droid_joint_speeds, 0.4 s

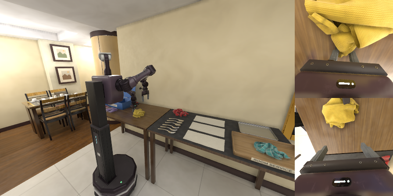R joints 119 24 -127 97 -63 24 69, 510 -131 241, 0 0 -100, 100 1 0, 110. L joints 85 12 -127 71 -53 7 63, 519 94 12, 0 0 -100, -100 0 0, 31. Torso joints 801. Base. Camera -664 -966 656, 80 55 -26, 56 -83 -3

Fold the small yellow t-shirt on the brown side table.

[0.00, 0.00, 0.00, 0.00, 0.00, 0.00, 0.00, 0.00, 0.00, 0.00, 0.00, 0.00, 0.00, 0.00, 0.00, 0.77, 0.000, 0.000, 0.000, 0.000]
